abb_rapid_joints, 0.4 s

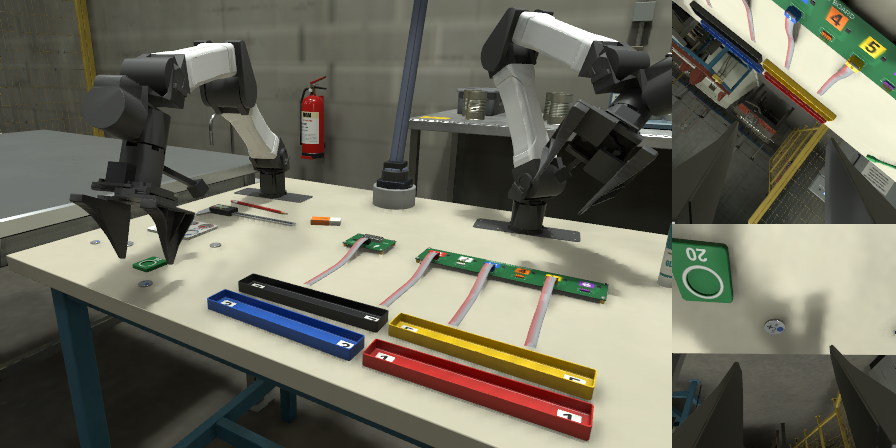R joints 14 53 45 58 91 1, 588 -176 49, 40 7 -91, -20 98 -1, 75. L joints -47 -29 138 42 33 -23, 291 350 135, 79 -38 -48, 12 86 -49, 75. Camera 1053 342 304, -86 -40 -31, -43 90 1
T_ROB_R: MoveAbsJ [13.5,53.2,44.6,58.0,91.3,1.3], vmax, fine, tool0;
T_ROB_R: g_MoveTo 75.0;
T_ROB_L: MoveAbsJ [-46.7,-29.2,138.1,42.0,33.1,-22.6], vmax, fine, tool0;
T_ROB_L: g_MoveTo 75.0;

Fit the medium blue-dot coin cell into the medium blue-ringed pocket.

T_ROB_R: MoveAbsJ [13.5,53.7,45.7,58.1,91.4,1.0], vmax, fine, tool0;
